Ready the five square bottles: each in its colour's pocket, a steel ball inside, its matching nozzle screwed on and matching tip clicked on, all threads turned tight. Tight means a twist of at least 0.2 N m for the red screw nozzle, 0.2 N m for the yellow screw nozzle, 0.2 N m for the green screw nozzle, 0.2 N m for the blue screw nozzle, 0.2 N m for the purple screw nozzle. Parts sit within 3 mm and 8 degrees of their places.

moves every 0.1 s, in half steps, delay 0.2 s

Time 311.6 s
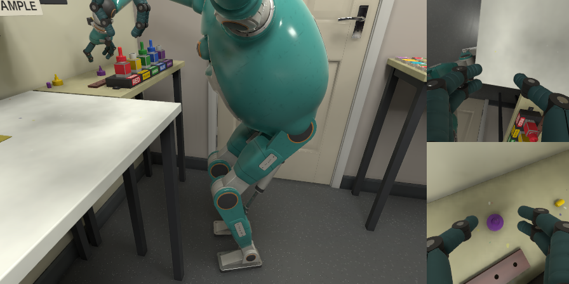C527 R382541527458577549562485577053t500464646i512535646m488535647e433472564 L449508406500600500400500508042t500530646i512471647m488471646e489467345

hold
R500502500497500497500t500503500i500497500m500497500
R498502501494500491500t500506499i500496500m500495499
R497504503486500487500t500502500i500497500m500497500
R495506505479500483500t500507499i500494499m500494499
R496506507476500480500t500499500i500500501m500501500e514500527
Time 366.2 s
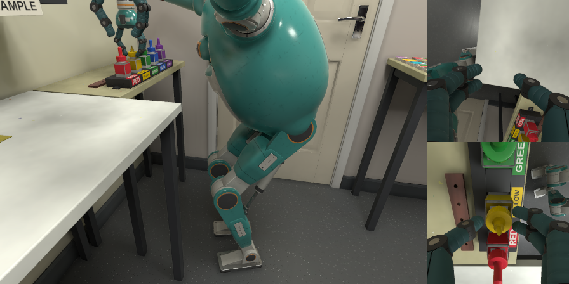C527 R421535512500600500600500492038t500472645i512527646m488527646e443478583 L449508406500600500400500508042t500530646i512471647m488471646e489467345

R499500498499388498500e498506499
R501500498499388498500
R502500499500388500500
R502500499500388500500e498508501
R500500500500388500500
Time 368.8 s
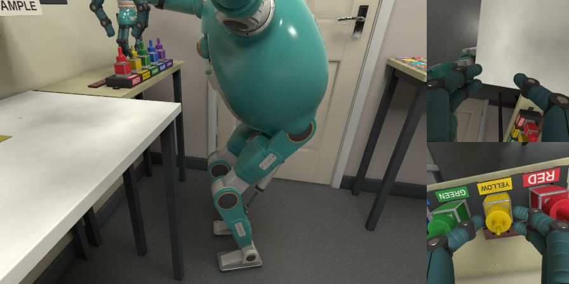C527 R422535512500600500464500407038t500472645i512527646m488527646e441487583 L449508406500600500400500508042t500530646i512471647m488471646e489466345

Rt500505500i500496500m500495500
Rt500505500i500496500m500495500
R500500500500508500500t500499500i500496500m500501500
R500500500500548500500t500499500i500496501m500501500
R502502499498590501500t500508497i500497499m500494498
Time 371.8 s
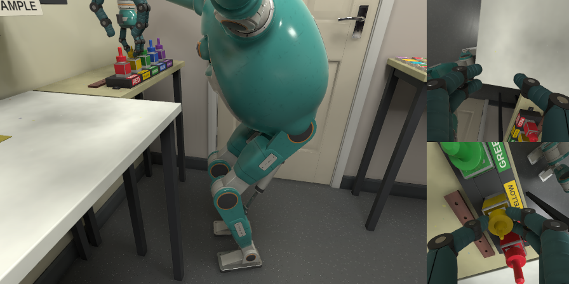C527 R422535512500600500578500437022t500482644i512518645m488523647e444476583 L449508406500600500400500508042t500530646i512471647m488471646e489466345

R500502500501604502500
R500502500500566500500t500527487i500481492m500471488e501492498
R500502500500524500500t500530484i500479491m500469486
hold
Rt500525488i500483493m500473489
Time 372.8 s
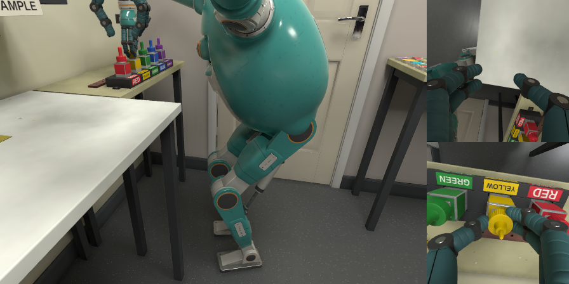C527 R422535512500600500496500400022t500481644i512518645m488523647e444474583 L449508406500600500400500508042t500530646i512471647m488471646e489466345

hold
hold
R500500500500498500500t500516494i500489496m500483495
Rt500500501i500499500m500499500
Rt500499500i500501500m500501500
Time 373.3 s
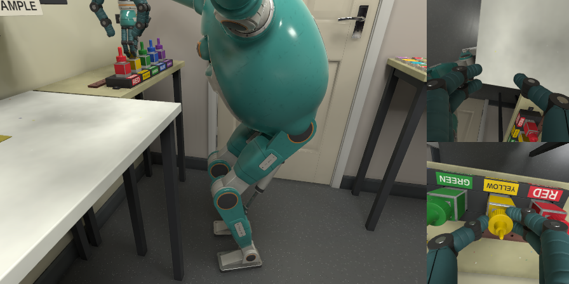C527 R422535512500600500496500400022t500481644i512518645m488523647e444474583 L449508406500600500400500508042t500530646i512471647m488471646e489466345

R500502500500502500500t500498499i500503500m500503500
Rt500498499i500504500m500504500
R500500500500494500500t500495500i500506500m500505500
R499500498499456498500t500494501i500506501m500503500
R498500499499418498500m500500499
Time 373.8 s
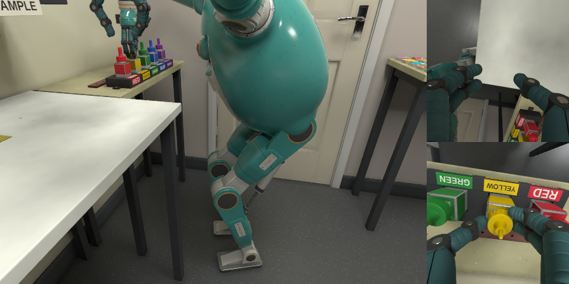C527 R422535512500600500496500400030t500477645i512522646m488527647e444474583 L449508406500600500400500508042t500530646i512471647m488471646e489466345

R498500501500402500500m500499500
R498500501500398500500m500499500e500500500
R499498498500398500500
R499498498500398500500
R500500500500398500500
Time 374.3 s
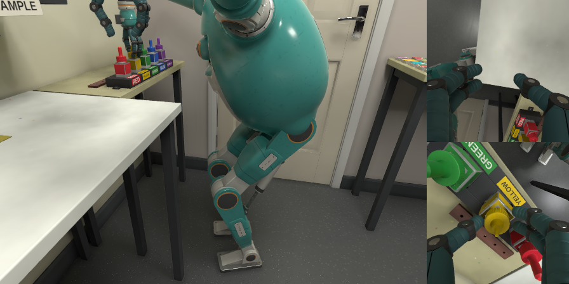C527 R422535512500600500569500428038t500472645i512527647m488528647e444476583 L449508406500600500400500508042t500530646i512471647m488471646e489466345

R500500500500398500500
R499500498500398500500
R499500498502398499500e498502499
R500500500502398499500
R500500500500398500500
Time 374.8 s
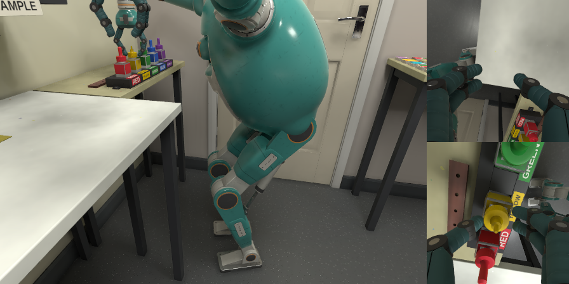C527 R422535512500600499600500506038t500472645i512527647m488528647e443478583 L449508406500600500400500508042t500530646i512471647m488471646e490466345

R499500498499398498500
R501500498499398498500
R502500499500398500500e500500500
R502500499500398500500
R500500500500398500500
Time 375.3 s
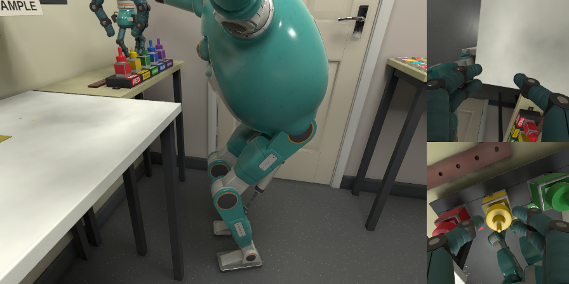C527 R422535511501600500551500586038t500472645i512527647m488528647e442481583 L449508406500600500400500508042t500530646i512471647m488471646e489467345

R500502500500404500500
R500500500500440500500
hold
hold
hold
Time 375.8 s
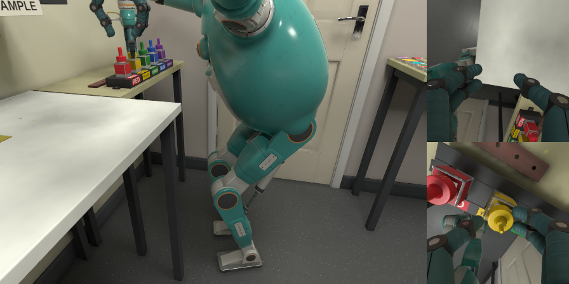C527 R422535511500600500469500595038t500472645i512527647m488528647e442482583 L449508406500600500400500508042t500530646i512471647m488471646e489466345

R499500502t500505500i500495500m500495500
R497500503
Rt500505500i500495500m500495500
R498500501t500505500i500495500m500495500
Rt500501500i500499500m500495500
R500500500500506500500m500495500
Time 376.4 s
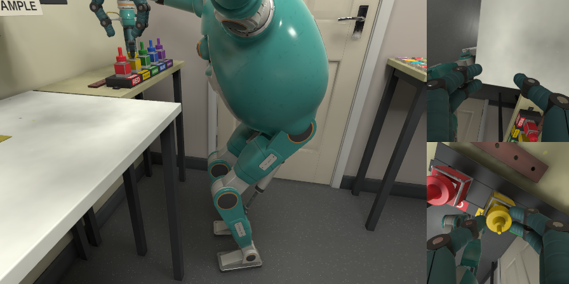C527 R422535512500600500470500595029t500477646i512523647m488523647e442482583 L449508406500600500400500508042t500530646i512471647m488471646e490466345

R500500500500542500500t500513495i500490497m500491497
R498500501500582500500t500526489i500481493m500483493e501490498
R498500501500598500500t500526489i500481493m500482493
R499500498500602500500i500481493m500482493
R500500500501602502500
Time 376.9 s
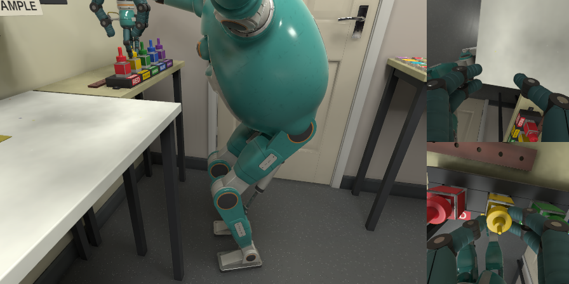C527 R421535512500600500510500599024t500479645i512521646m488520646e442481583 L449508406500600500400500508042t500530646i512471647m488471646e489466345

R498500501501602502500e505486503
R498500501499602502500
R498500501498602501500
R498500501500602500500
R498500501500604500500
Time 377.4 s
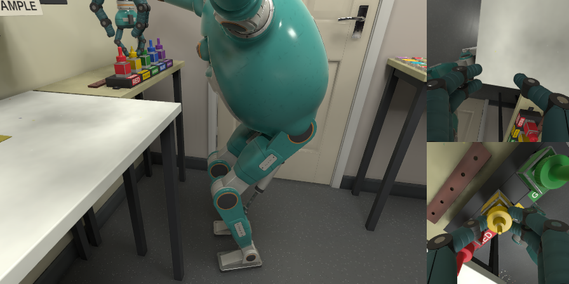C527 R421535512500600500583500556024t500480645i512521646m488520646e443479583 L449508406500600500400500508042t500530646i512471647m488471646e489467345

R500500500501604502500e505486503
R501500502501602502500
R501500502501602502500
R501502502500602500500
R501500502500602500500
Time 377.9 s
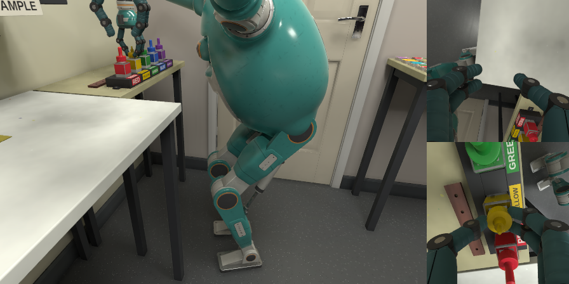C527 R421535512500600500589500454024t500480645i512521646m488520646e444477583 L449508406500600500400500508042t500530646i512471647m488471646e489467345

R501500502501596502500
R500500500501560502500
hold
hold
R500500500500500500500t500524489i500480493m500481492
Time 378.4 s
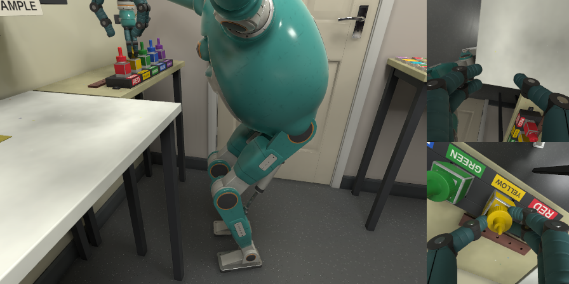C527 R421536512500600500534500406024t500480645i512521646m488520646e444476583 L449508406500600500400500508042t500530646i512471647m488471646e489467345

hold
Rt500526488i500479492m500480492
Rm500479492
Rt500527487i500478491m500479491
Rm500478491
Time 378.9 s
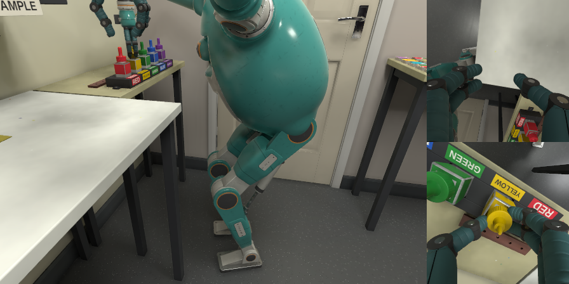C527 R421536512500600499534499406024t500480645i512520646m488520646e444476583 L449508406500600500400500508042t500530646i512471647m488471646e489467345

R500500500500508500500t500528486i500477491
R501500502500522500500t500529486m500477491e501492498
R501500502502526499500t500529485i500476490m500476490
Rt500530485
R500500500501504502500t500532483i500474489m500474489
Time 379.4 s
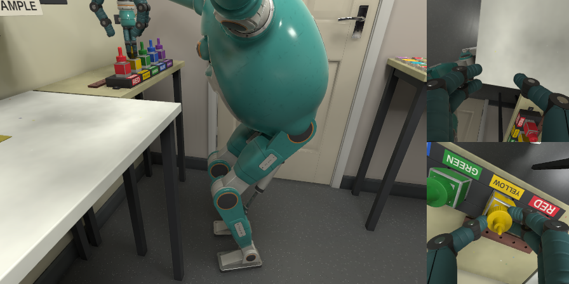C527 R421535512501600499524499403023t500480645i512520646m488520646e444475583 L449508406500600500400500508042t500530646i512471647m488471646e489466345

hold
Rm500474488
R498500501500508500500
R500500500500522500500
R500500500502526499500
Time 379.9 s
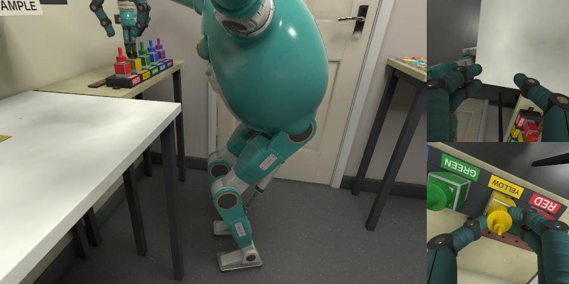C527 R422536512500600499520499402023t500480645i512520646m488520646e444475583 L449508406500600500400500508042t500530646i512471647m488471646e489466345

hold
R500500500500504500500
hold
hold
hold
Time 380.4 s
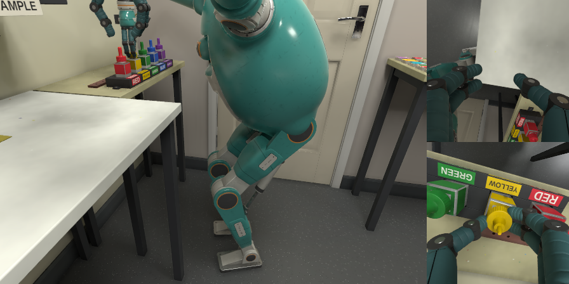C527 R422536512500600499507499400023t500480645i512520646m488520646e444475583 L449508406500600500400500508042t500530646i512471647m488471646e490466345

hold
R500500500502516499500
R500500500502530499500
R500500500501522502500
hold
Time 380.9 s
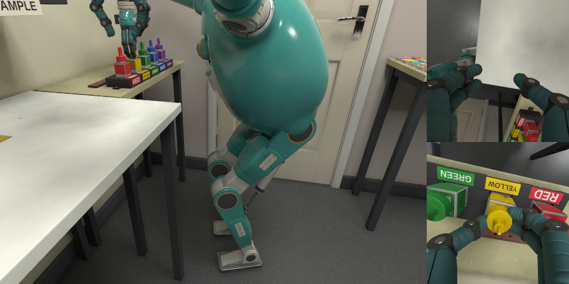C527 R422536512501600500499500400023t500480645i512520646m488520646e444475583 L449508406500600500400500508042t500530646i512471647m488471646e489466345

R498500501500502500500
R498500501
Rt500525488i500480492m500480492
Rt500509497i500493498m500493498
R500500500500500500500t500499500i500501500m500501500
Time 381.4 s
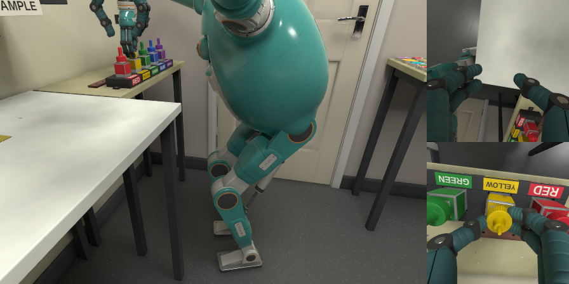C527 R422536512500600499493499400023t500480645i512520646m488520646e444475583 L449508406500600500400500508042t500530646i512471647m488471646e490466345

Rt500498500i500502500m500502500
Rt500497500i500503500m500503500
Rt500497500i500504500m500503500
R500500500502496499500t500495500i500505500m500504500
R500500500502468499500
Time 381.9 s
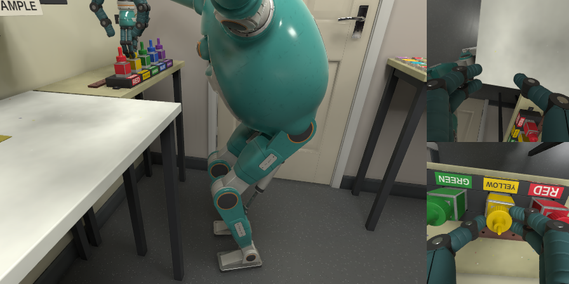C527 R421536512500600499493499400030t500476645i512523646m488523646e444475583 L449508406500600500400500508042t500530646i512471647m488471646e490466345

R500498500500436500500i500502500
R498498501500422500500e501502504
R498500501500426500500m500501500
R500500500500454500500
R500500500
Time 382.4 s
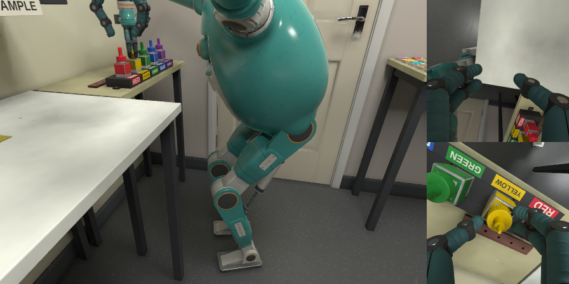C527 R421535512500600500533500405038t500472645i512527646m488526646e444475583 L449508406500600500400500508042t500530646i512471647m488471646e489466345

R500498500500498500500
hold
Rt500504500i500496500m500496500
R502500499m500495500
R504500499t500505500i500496500m500495500
Rt500504500i500496500m500495500
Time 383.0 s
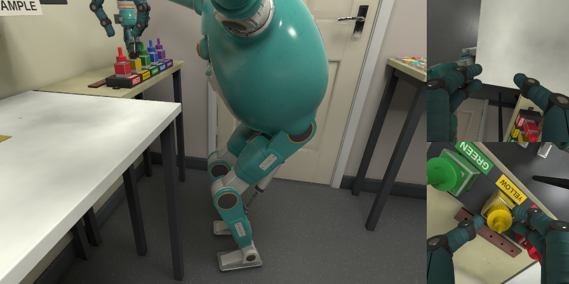C527 R421535512500600500551500414035t500473645i512525646m488525647e444476583 L449508406500600500400500508042t500530646i512471647m488471646e490466345

Rt500504500i500496500m500495500
Rt500499500i500496500m500499500
R500502500500504500500t500501500i500500501m500499500
R500502500500526500500t500514495i500491497m500490496
R500502500500544500500t500527488i500482493m500480492
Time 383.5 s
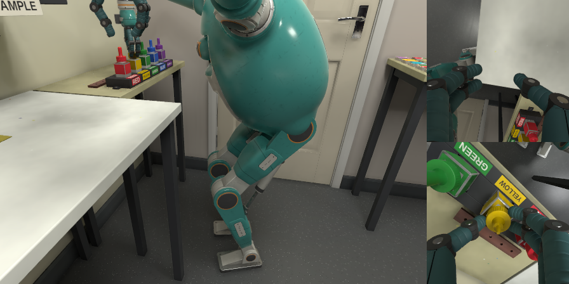C527 R422535512500600500551500414028t500476646i512521647m488521647e444476583 L449508406500600500400500508042t500530646i512471647m488471646e489466345

R500500500500532500500t500534482i500475489m500473488
hold
Rt500532483m500473489
hold
hold
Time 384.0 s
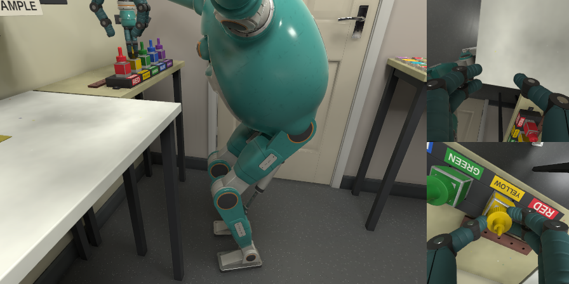C527 R422536512500600500531500405023t500479644i512519646m488520646e444476583 L449508406500600500400500508042t500530646i512471647m488471646e489466345

hold
hold
hold
R500496500
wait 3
R500498500500518500500
R500498500500530500500e501492498
R500498500501522502500
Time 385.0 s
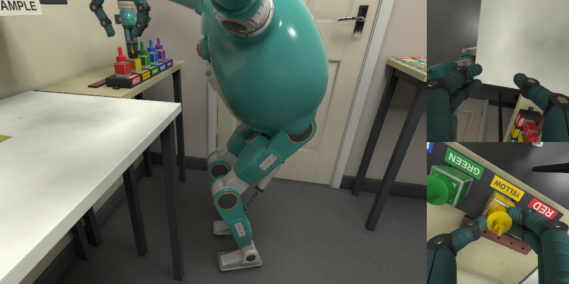C527 R422535512500600500531500405023t500479644i512519646m488520646e444476583 L449508406500600500400500508042t500530646i512471647m488471646e489466345

hold
hold
R500500500502518499500
R500500500502532499500
R499498498500524500500
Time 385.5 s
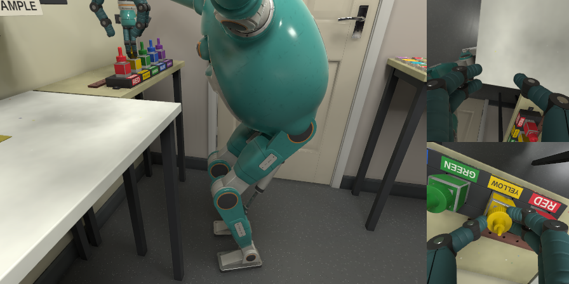C527 R422535512500600499518500402023t500479644i512519646m488520646e445475583 L449508406500600500400500508042t500530646i512471647m488471646e489466345

hold
Ri500479491m500471488
hold
hold
hold
